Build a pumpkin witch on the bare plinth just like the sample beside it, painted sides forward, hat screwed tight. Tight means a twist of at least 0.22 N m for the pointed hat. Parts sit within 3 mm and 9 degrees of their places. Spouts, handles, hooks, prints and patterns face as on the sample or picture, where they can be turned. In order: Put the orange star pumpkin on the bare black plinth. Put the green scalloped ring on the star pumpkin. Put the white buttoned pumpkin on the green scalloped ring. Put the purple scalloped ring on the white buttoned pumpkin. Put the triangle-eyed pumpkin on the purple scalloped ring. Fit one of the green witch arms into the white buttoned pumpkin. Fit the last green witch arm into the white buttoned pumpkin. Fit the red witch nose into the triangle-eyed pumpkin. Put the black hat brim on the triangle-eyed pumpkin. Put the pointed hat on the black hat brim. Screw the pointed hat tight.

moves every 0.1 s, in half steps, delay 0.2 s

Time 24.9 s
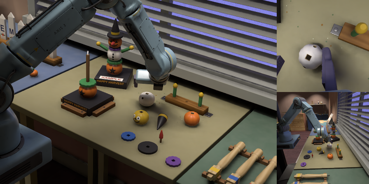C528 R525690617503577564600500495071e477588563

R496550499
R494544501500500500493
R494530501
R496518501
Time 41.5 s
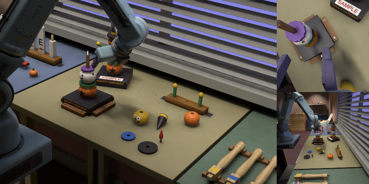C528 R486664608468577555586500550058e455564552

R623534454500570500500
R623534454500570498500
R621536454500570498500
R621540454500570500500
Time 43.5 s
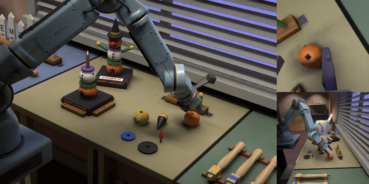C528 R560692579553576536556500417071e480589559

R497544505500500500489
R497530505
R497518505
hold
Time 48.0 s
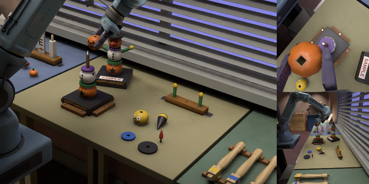C528 R468647614438577483474501597050e456570564

hold
hold
R490502506
R480504514
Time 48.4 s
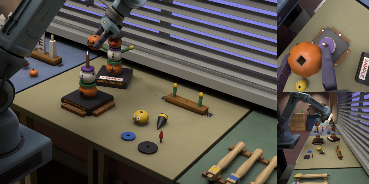C528 R468647613437576483474501597050e456570564

R471508520
R468510522500502498500
R478512516
R490514508
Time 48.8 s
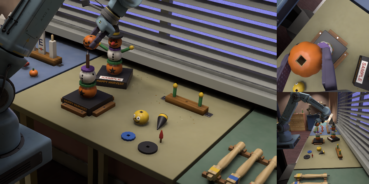C528 R463648617438576483474501597050e455570565

R498520502
R500524500
R500522498
R502518500
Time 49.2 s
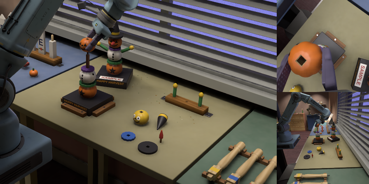C528 R461652618438577484475501597050e455570567

R500514500
R500510500
R500506500
hold
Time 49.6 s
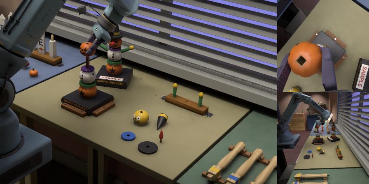C528 R461656618438577484475500597050e456572569

hold
hold
R500514500
R500530500
R500544500
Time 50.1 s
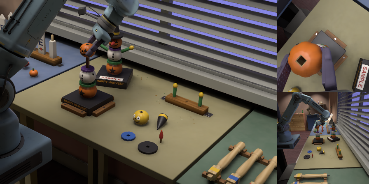C528 R461656618438577484475500597050e456572569

R500548500
R500538500
R500520500500500500513
hold
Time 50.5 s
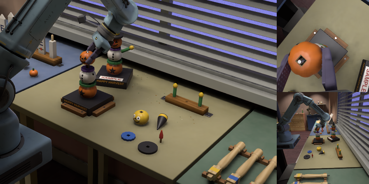C528 R461664618438577484475500597050e458575571

hold
hold
hold
hold
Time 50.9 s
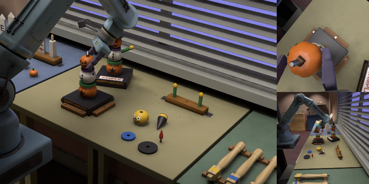C528 R461667618438577484475500597064e459576572

R505492505
R514482509
R534466514500504500500
R556456517500512500500
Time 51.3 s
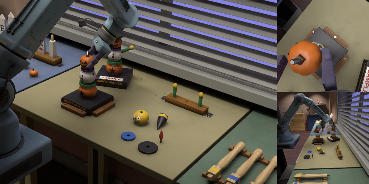C528 R461666619438577484475500597064e459576572

R580474516500532502500
R599498514501554504500
R610518511501566506500e555536475
R612524511501568504475
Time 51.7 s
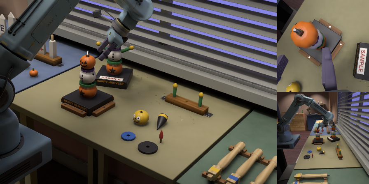C528 R475659622435576494492501600064e463578571

R612528511501568504500
R615532510503570505500
R615536510503570505500
R615538510503570503500
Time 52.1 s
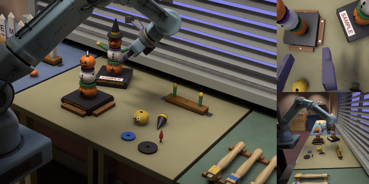C528 R499664624438574527541501591045e473586567

R613538507503570503500
R616542506503572503500
R614548505506570501500
R609550506506568499500
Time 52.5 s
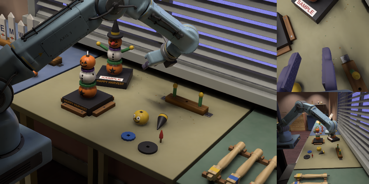C528 R524672626458571556581501559039e482594564

R591544504504558501500
R569536503502546500500
R537522500502526498500
R512508501500510498500
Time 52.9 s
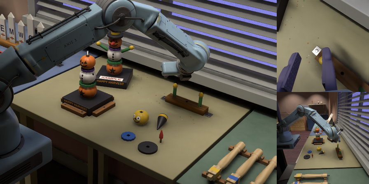C528 R545682627487569571598501518039e487603564

hold
R498502502
R498502500
hold
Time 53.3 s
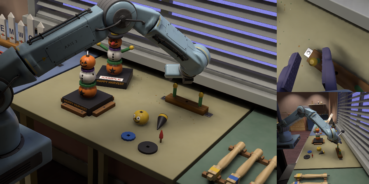C528 R548684627493569572599500510039e488604564

hold
R495518493
R491536488
R488548491
R486550497
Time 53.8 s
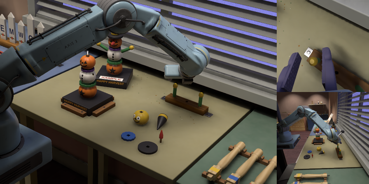C528 R548685626493569572599500510039e488605564

R488542499
R488532497500500500481
R490516498
R494506499
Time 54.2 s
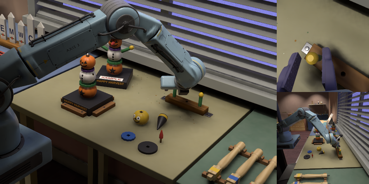C528 R545695625493569572599500510039e490608564

R496502499
hold
hold
R500498502500500500480
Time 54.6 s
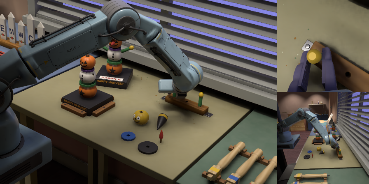C528 R543698625493569572599500510020e490609563

hold
R500500500
hold
hold
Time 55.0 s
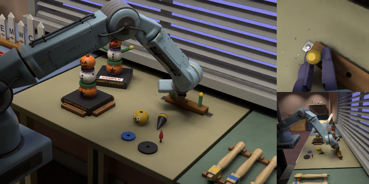C528 R543697625493569572599500510012e490609563

hold
hold
hold
R500492500
R500482500
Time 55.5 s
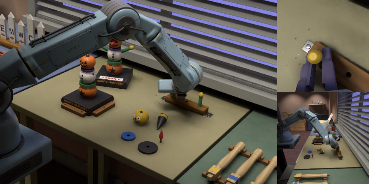C528 R543697625493569572599500510011e490609563

R500470500
R498462502
R488442509493498494500
R474422517486496489500
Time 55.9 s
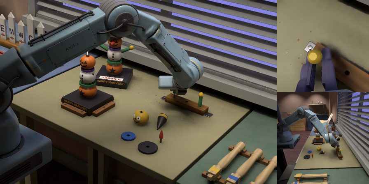C528 R543693625493569572599500510011e489606563

R455410527481492485500
R440408529477492483500
R425416532475492482500
R411426529474492480500
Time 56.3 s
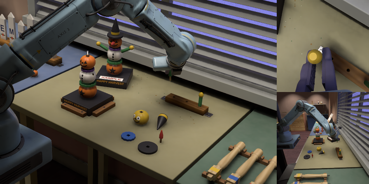C528 R536676629496576564599492515011e479593567

R400440526474490480500
R392454523476490480500
R387472518478492481500
R382486512478492479500
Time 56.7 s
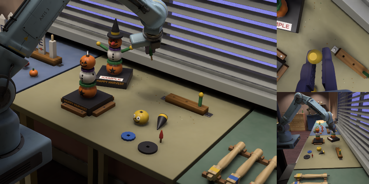C528 R516661635505587549595481524011e457576574

R384496506478492479500
R393504500480492481500e411472504
R402512496481492483500e419480504
R408516491483494484500e418486508
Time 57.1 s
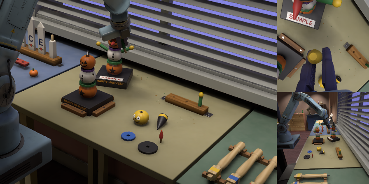C528 R492658638517592536590471533011e433566577

R410518490484494482500e415492512
R414522483484494482500
R419526478484494482500
R421530468484494482500e419502504
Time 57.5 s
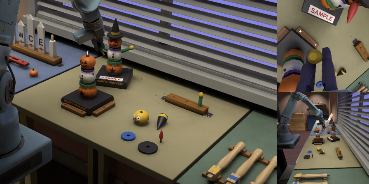C528 R470662635528593524583464543011e411562578

R421532451484492480500e421500494
R430534439484492480500e419504494
R444530440486494482500e422510499
R464522453489496487500
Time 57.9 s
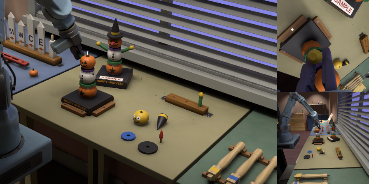C528 R455668627539591516575458551011e398562578

R483510474
R496504491498500498500
hold
hold
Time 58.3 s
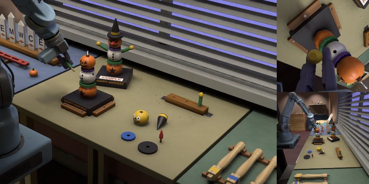C528 R448671619546588512570456556011e385564578

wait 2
R505498505
R514498511
R521496517
R526496520
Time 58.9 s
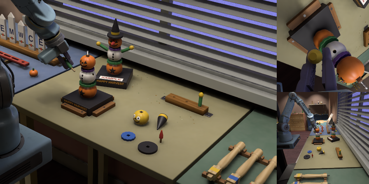C528 R449671619546588512570456556011e386564579

R520500513
R514504503
R510504494
R510504494
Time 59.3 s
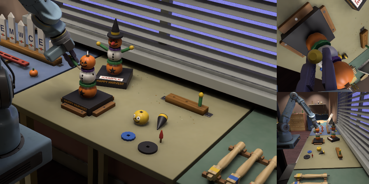C528 R453671623546588512570456556011e389565581

R510506492
R510508492
R510510490
R512510491
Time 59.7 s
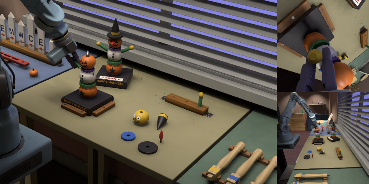C528 R455672621546588512570456556011e390565581

R510508492
R507508495
hold
hold
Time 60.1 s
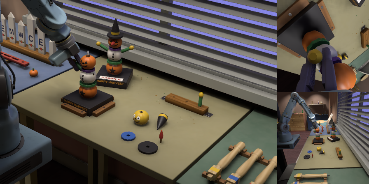C528 R457674620546588512570456556011e392565582

R500504500
R498500502
R498500502
R498498502
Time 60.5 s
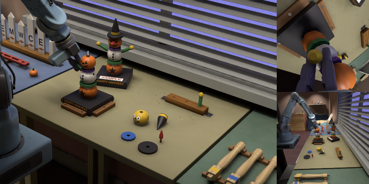C528 R457674620546588512570456556011e392565583

hold
hold
hold
R500500500
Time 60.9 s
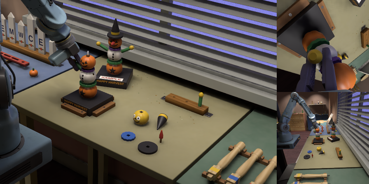C528 R457673620546588512570456556011e392565582

R500502498500500500512
hold
hold
R500500500
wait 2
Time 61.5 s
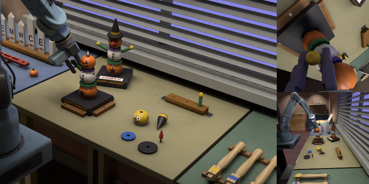C528 R457674620546588512570456556023e392565582

R496486501
R496470501500502500500
R505444505505512505500
R524428512510524510500
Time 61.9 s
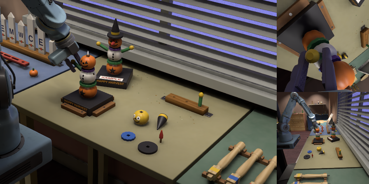C528 R457672620546588512570456556023e392565582

R558428515517538516500
R590442518522548519500
R611466515524550520500
R618486506525550518515
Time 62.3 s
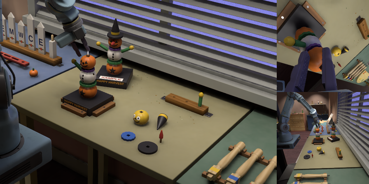C528 R465657623540591511584458535023e397559573

R621504499527550514500
R628512496530550511500
R629520492531550507500
R628526488532552505500
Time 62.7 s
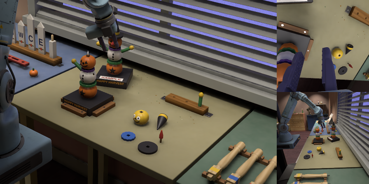C528 R491655623534593515594467493038e414562577

R627532484531552501500
R625534481531550499500
R624538477532550495500
R626542471533552491500
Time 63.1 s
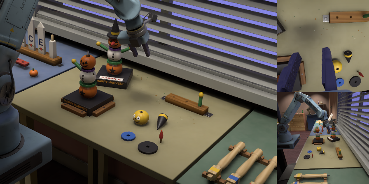C528 R518661620538590522584476451038e433569582

R620548468529552488500
R615552462527550488500
R606556456526550483500
R598560448525550481500
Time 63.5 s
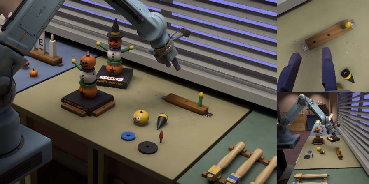C528 R545670614553581524557487419038e452579583

R577554452520542484500e594538427
R556538459515530487500e571532442
R529522480509518490500e540522468
hold
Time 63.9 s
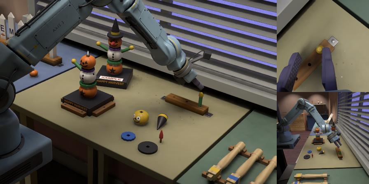C528 R564682603568571517526498404038e472589573

hold
hold
R499512504
R498526508
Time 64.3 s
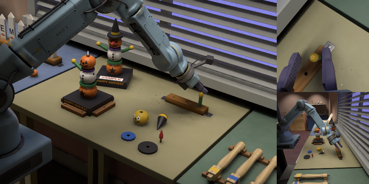C528 R566683602572568515521499402038e477591569

R498542510
R497552512
R497550514
R497540512500500500481
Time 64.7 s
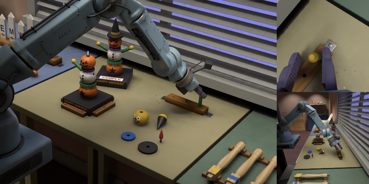C528 R566690603572568515521499402038e479595569

R498524510
R498512508
hold
hold
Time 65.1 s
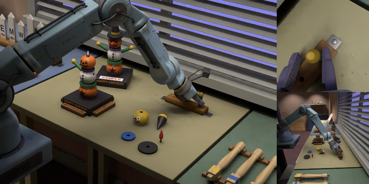C528 R566697606572568515521499402038e483601570

R500500500500500500464
hold
hold
hold
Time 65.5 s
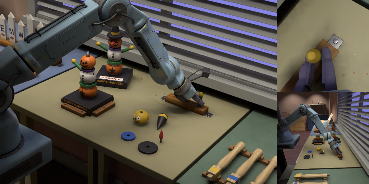C528 R566697606572568515521499402012e483601570

hold
hold
R500492500
R500482500
R500472500
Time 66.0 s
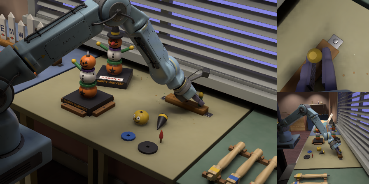C528 R566697606572568515521499402011e483601570

R496464499500500502500
R469458499504504511500
R441458499507508522500
R439466498507508522500
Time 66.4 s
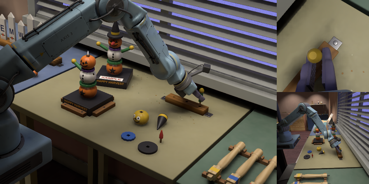C528 R565691606571569515521500402011e478594572

R451480499506506518500
R462490497505504513500e439494562
R465488500504504511500e449496546
R464488498504504511500e458494533
